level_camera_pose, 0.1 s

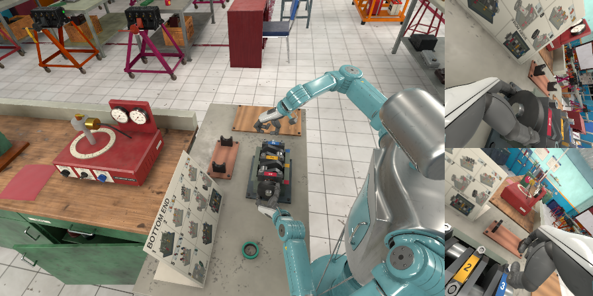R 136 736 825, 0 100 0, -94 0 35, 13, tips 17 27 107, 17 66 108, 6 44 74. L 122 847 613, 21 0 98, 69 -70 -15, 81, tips 17 -1 125, 22 -98 126, 5 -96 125. Base. Camera 938, -5 70 71, 100 7 0
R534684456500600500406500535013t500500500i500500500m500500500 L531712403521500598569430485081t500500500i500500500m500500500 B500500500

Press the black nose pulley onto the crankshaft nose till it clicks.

Rt499499500m500500499 L531712403521500598570430485082t500502500i500499500m500499500
